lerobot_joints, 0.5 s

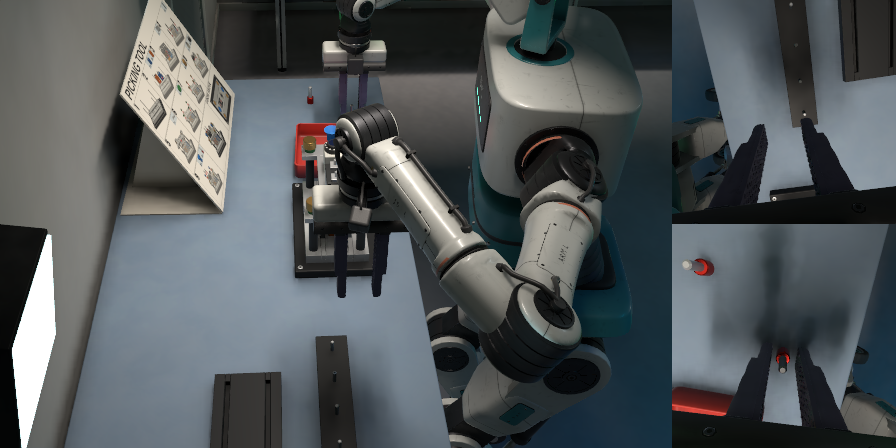R joints 93 79 -98 119 88 -85 -58, 370 -365 19, 0 0 -100, -99 -14 0, 26. L joints 116 76 -90 126 111 -106 -29, 320 320 179, 0 0 -100, 99 14 0, 38. Torso joints 330. Base. Camera 301 1118 981, 5 -76 -65, -100 -8 2
{"right_j1.pos": 92.6, "right_j2.pos": 79.2, "right_j3.pos": -98.3, "right_j4.pos": 119.0, "right_j5.pos": 87.7, "right_j6.pos": -84.6, "right_j7.pos": -58.0, "right_grip.pos": 20, "left_j1.pos": 116.4, "left_j2.pos": 76.3, "left_j3.pos": -90.2, "left_j4.pos": 126.4, "left_j5.pos": 110.6, "left_j6.pos": -106.3, "left_j7.pos": -28.9, "left_grip.pos": 29, "t1.pos": 330.3, "forward.pos": 0.0, "left.pos": 0.0, "turn_left.pos": 0.0}

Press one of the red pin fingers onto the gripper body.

{"right_j1.pos": 95.1, "right_j2.pos": 78.9, "right_j3.pos": -95.6, "right_j4.pos": 119.7, "right_j5.pos": 90.5, "right_j6.pos": -88.8, "right_j7.pos": -57.1, "right_grip.pos": 0, "left_j1.pos": 116.4, "left_j2.pos": 76.4, "left_j3.pos": -90.2, "left_j4.pos": 126.4, "left_j5.pos": 110.6, "left_j6.pos": -106.3, "left_j7.pos": -29.0, "left_grip.pos": 29, "t1.pos": 330.4, "forward.pos": -0.2, "left.pos": 0.0, "turn_left.pos": 0.0}
